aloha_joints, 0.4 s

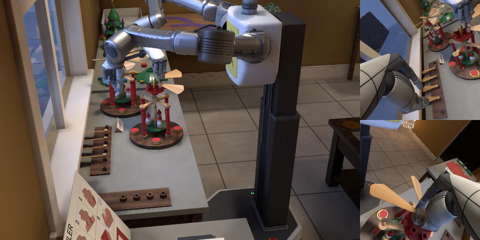R joints 93 59 -84 131 118 -46 -35, 436 -42 296, 0 -2 -100, -42 91 -2, 2, tips 17 38 134, 17 63 135, 7 49 68, -11 47 60. L joints 94 80 -84 108 124 -52 -30, 615 259 372, 0 0 -100, -34 94 0, 9, tips 15 -32 135, 16 -68 135, 7 -47 80, -11 -43 71. Torso joints 774. Base. Camera 543 1747 1015, -9 -88 -47, -99 12 -2
[1.634, 1.395, -1.472, 1.892, 2.162, -0.907, -0.529, 0.09, 0.015, -0.032, 0.135, 0.016, -0.068, 0.135, 0.007, -0.047, 0.080, -0.011, -0.043, 0.071, 1.626, 1.032, -1.458, 2.291, 2.057, -0.809, -0.613, 0.02, 0.017, 0.038, 0.134, 0.017, 0.063, 0.135, 0.007, 0.049, 0.068, -0.011, 0.047, 0.060, 0.774, 0.000, 0.000, 0.000]

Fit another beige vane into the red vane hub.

[1.633, 1.395, -1.471, 1.891, 2.163, -0.907, -0.529, 0.09, 0.015, -0.032, 0.135, 0.016, -0.069, 0.135, 0.006, -0.047, 0.079, -0.011, -0.043, 0.071, 1.619, 1.026, -1.456, 2.290, 2.054, -0.804, -0.620, 0.00, 0.017, 0.049, 0.131, 0.019, 0.054, 0.131, 0.007, 0.048, 0.068, -0.011, 0.046, 0.060, 0.774, 0.000, 0.000, 0.000]
